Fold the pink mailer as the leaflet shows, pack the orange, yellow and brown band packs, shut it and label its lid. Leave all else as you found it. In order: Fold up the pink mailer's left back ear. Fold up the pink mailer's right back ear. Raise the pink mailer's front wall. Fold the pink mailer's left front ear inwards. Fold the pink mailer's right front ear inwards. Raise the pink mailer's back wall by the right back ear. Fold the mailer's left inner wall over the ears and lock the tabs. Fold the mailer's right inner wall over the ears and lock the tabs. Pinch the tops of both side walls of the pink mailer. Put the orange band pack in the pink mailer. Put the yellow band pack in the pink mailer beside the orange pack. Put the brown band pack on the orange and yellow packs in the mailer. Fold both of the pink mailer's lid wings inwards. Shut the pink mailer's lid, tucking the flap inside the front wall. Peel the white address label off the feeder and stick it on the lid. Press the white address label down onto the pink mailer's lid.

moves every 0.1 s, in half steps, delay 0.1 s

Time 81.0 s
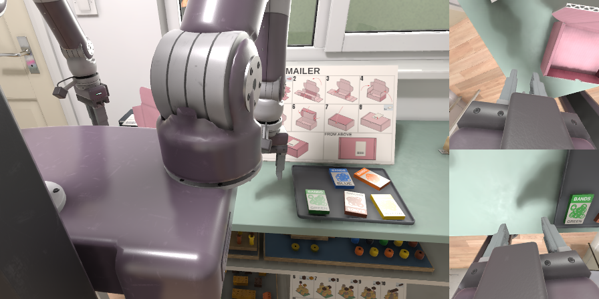C531 R523611398500600500600500506065e519483391 L403598448501600500577499436028e401481410

R610500524500474500500 L488492507
R611498525502476499500 L488492507
R611502522502476499500 L487492506
R611500522502476499500 L487492506
R611500525500478497500 L488492507501500502500
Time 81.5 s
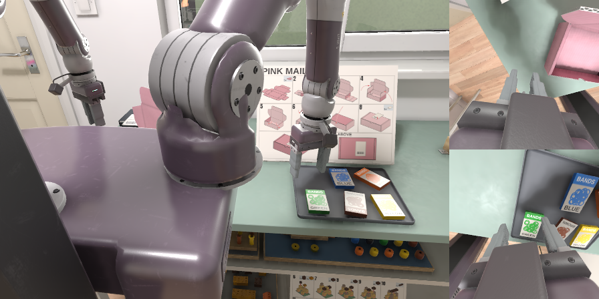C531 R552612403499600500596501530065e537488384 L399596450501600500577499436028e399481410

R610500527500478497500 L489494506
R610498527499480498500 L489494506
R611498528502480499500 L489494506
R609498529502480499500 L488494505
R609498529500482497500 L488494505
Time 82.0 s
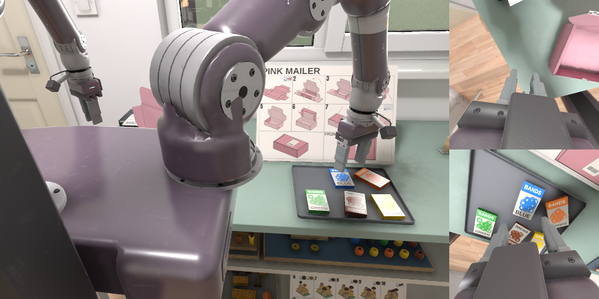C531 R582612410499600500588501548065e549499381 L397595452500600500577500436028e398481410

R602498527500484497500 L489494506
R562498519502490499500 L494496502
R522496508
hold
hold
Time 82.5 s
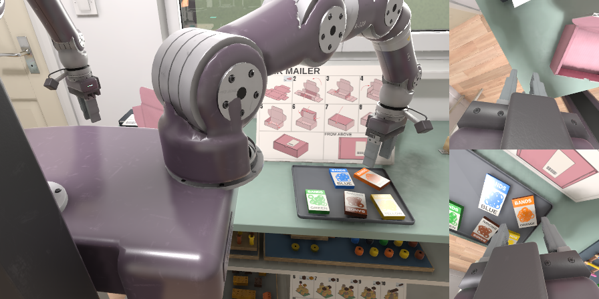C531 R599613415499600500583501556065e556513379 L395594454500600500577500436028e397481410

hold
hold
R497498500
R496496501 L497500500
R496496501
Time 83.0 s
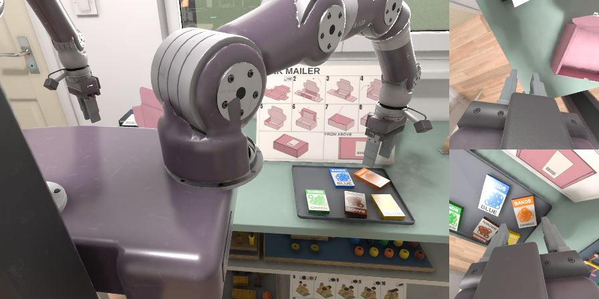C531 R599612415500600500583500556065e556513379 L395594453500600500577500436028e397481410

hold
hold
L499498498
R500506497
R505522493
R508534494
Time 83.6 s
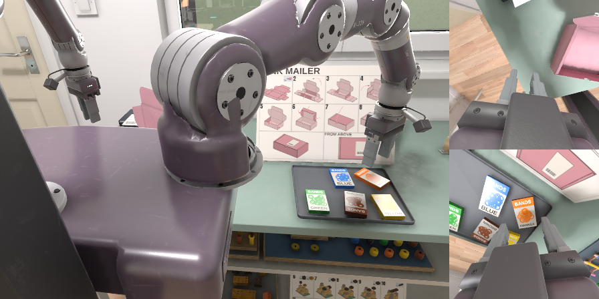C531 R598613415500600500583500556065e556513380 L395594454500600500577500436028e397481410

R508536494
R505532493
R503528495
R502526496
R500526497
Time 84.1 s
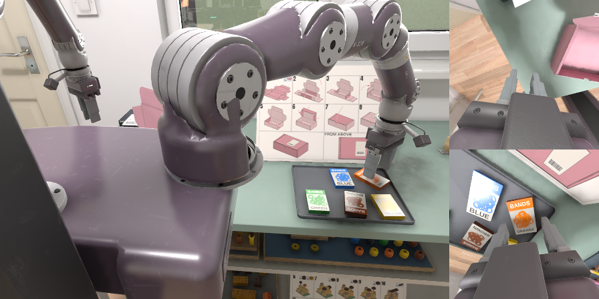C531 R600622414499600500583501556065e558522379 L395594454500600500577500436028e397481410

R499526498
R499522498
R499514498
R499504498
hold
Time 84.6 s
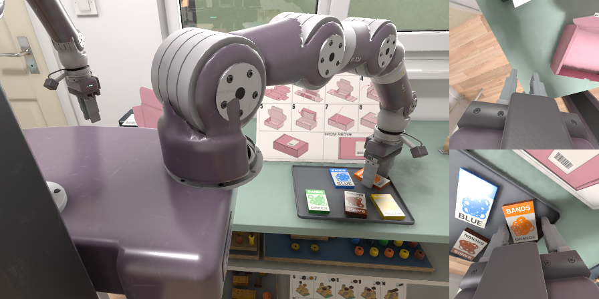C531 R601629414500600500583500556065e558529379 L395594454500600500577500436028e397481410

R497496500500498500496
hold
R499498498502500499496
R499498498502500499496
R499498498500500500496
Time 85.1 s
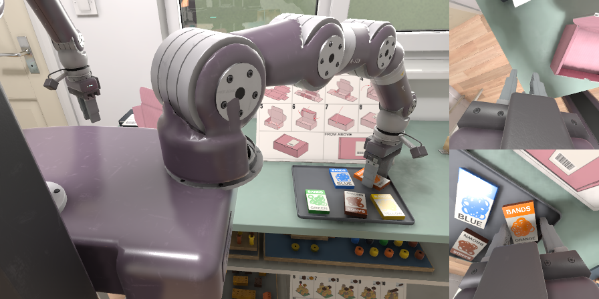C531 R601629414500600500582500557059e558529379 L395594454500600500577500436028e397481410

R499498498500500500496
R497498497500500500496
R497496497500500500496
hold
R497496500500500500496
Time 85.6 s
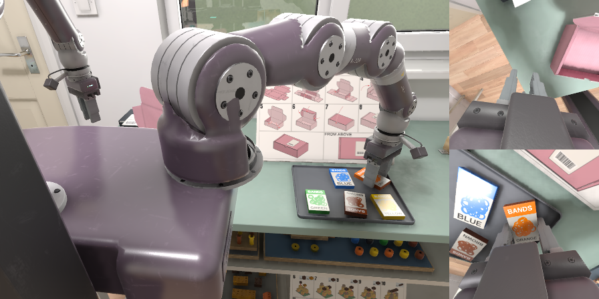C531 R601629414500600500582500557050e558529379 L395594454500600500577500436028e397481410

hold
R499498498500500500496
hold
R499494498
R499484498500500497506
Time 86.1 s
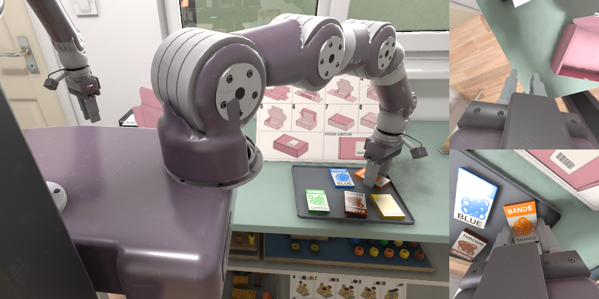C531 R601629414499600500582501557049e558530379 L395594454500600500577500436028e397481410

R499472498
R496456498500500500500
R496440498
R497426497
R497424497
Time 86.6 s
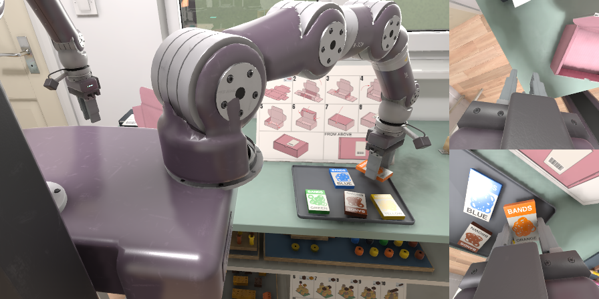C531 R601621414501600500582499557049e557520379 L395594454500600500577500436028e397481410

R499448498
hold
R499496498
hold
R491498495500502500500
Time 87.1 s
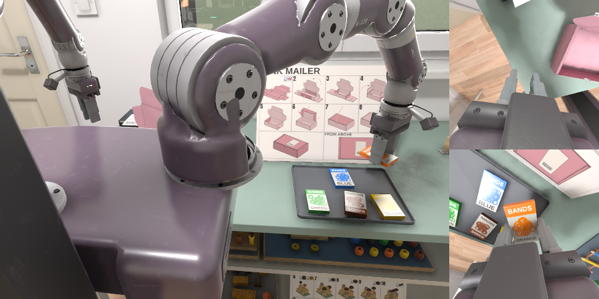C531 R601610414500600500582500557049e557512378 L395594454500600500577500436028e397481410

R455494480500508500500
R417490465500512500500
R395488457500516500500
R391488455498516501500
R393490458498518501500
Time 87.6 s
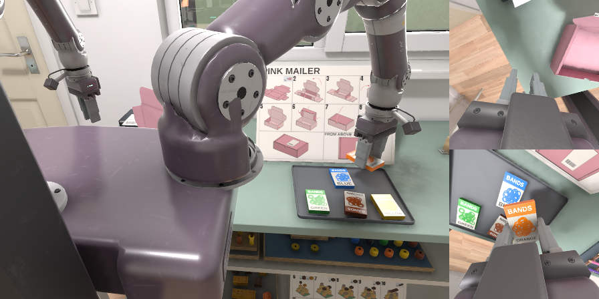C531 R587610408501600501587499550049e552499378 L395594454500600500577500436028e397481410

R393492461500518503500
R391494462500518503500e464454509 Le502502499
R390492463498518501500
R391492465498520501500
R391494468500520503500
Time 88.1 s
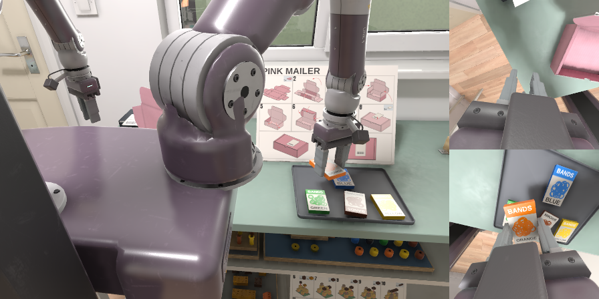C531 R559608398501600500594499535049e541485379 L395594454500600500577500436028e397482410

R389496469501520502500
R389494472500520500500
R389494478498522501500
R390494482498522501500
R393494487498522501500e418494523
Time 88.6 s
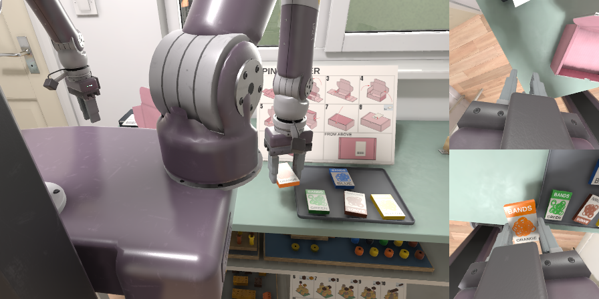C531 R529607390501600500599499516049e526480384 L395594454500600500577500436028e397482410

R397494491501524502500
R400498494501524502500
R403500499500522503500
R406498505500522503500
R410498509501522502500
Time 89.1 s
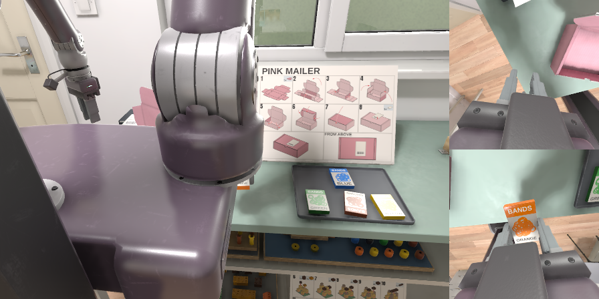C531 R502606389501600500600499495049e502479390 L395594454500600500577500436028e397481410

R413498514501522502500
R417498522501522502500
R422498528500522500500
R426500532500522500500
R430500537501522502500
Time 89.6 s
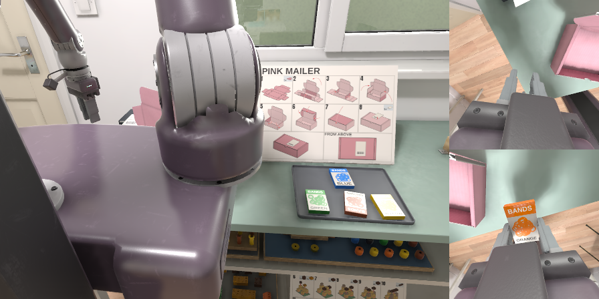C531 R479606393501600500597499474049e480479389 L395594454500600500577500436028e397481410

R433498547501522502500e460508492
R432496556500520500500
R430498563500516500500
R428502567501514502500
R425504572501516502500
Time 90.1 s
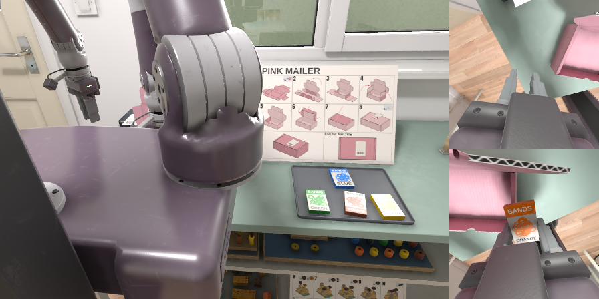C531 R460606406501600499590499457049e468481389 L395594454500600500577500436028e397481410

R426504574501516502500
R427506572501516502500
R436508568503514500500
R446510560503514500500
R460512546501514502500
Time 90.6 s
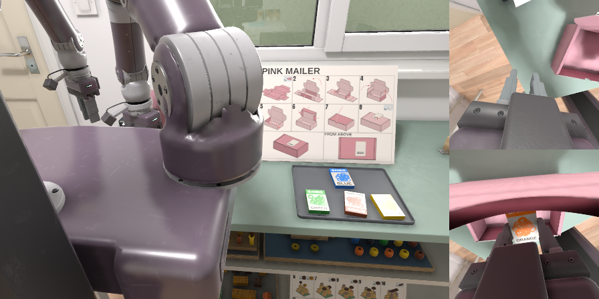C531 R441608425501600499583499444049e459491392 L395594454500600500577500436028e397481410

R473516533501514502500
R485534523
R494552515501504502500
R499568511
R501570507
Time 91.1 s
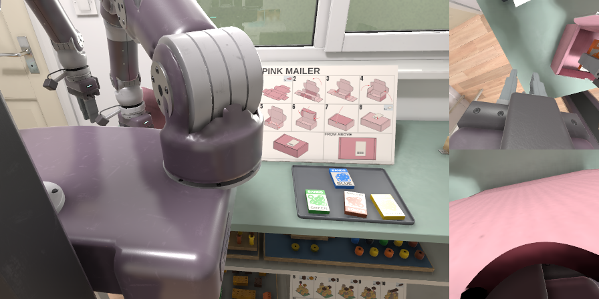C531 R433615434500600499577499437049e456503396 L395594454500600500577500436028e397481410

R501554502
R502534499
R502522496
R502514499501500502510
R502508499500500500505
